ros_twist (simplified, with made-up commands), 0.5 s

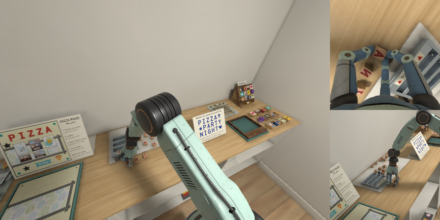R 482 269 25, 2 31 -95, 100 8 4, 20, tips 0 -35 147, 8 5 147, -8 5 148. Base. Camera 49 177 736, 73 -30 -62, -38 -93 0

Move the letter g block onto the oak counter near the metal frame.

twist: {linear: {x: 0.000, y: 0.000, z: 0.000}, angular: {x: 0.00, y: 0.00, z: 0.00}}
gripper: {position: 0.033}
thumb: {thumb_x: 0.000, thumb_y: -0.016, thumb_z: 0.003}
index: {index_x: 0.007, index_y: 0.008, index_z: 0.002}
middle: {middle_x: -0.006, middle_y: 0.007, middle_z: 0.001}
cmd_vel: {linear: {x: 0.000, y: 0.000}, angular: {z: 0.000}}
